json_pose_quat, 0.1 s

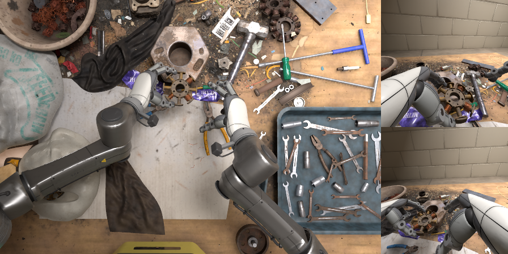R 680 -144 211, 16 57 -81, 96 -28 0, 104, tips 9 -10 133, 25 113 135, 7 113 135, -11 43 71. L 742 -42 153, 5 -59 -81, -100 -6 -1, 74, tips 11 -5 135, 26 -97 136, 6 -94 135, -11 -47 60. Camera 586 -95 1058, 5 0 -100, 0 -100 0
{"right": {"position": [0.680, -0.144, 0.211], "rotation": [0.187, -0.760, -0.571, -0.247], "gripper": 0.104, "thumb": [0.009, -0.010, 0.133], "index": [0.025, 0.113, 0.135], "middle": [0.007, 0.113, 0.135], "ring": [-0.011, 0.043, 0.071]}, "left": {"position": [0.742, -0.042, 0.153], "rotation": [0.208, 0.693, -0.652, 0.229], "gripper": 0.074, "thumb": [0.011, -0.005, 0.135], "index": [0.026, -0.097, 0.136], "middle": [0.006, -0.094, 0.135], "ring": [-0.011, -0.047, 0.060]}}

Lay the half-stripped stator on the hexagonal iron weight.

{"right": {"position": [0.654, -0.175, 0.228], "rotation": [0.189, -0.759, -0.572, -0.245], "thumb": [0.009, -0.011, 0.133]}, "left": {"position": [0.757, -0.040, 0.149], "rotation": [0.194, 0.733, -0.606, 0.242], "gripper": 0.059, "thumb": [0.010, -0.038, 0.132], "index": [0.024, -0.082, 0.136], "middle": [0.007, -0.075, 0.132]}}
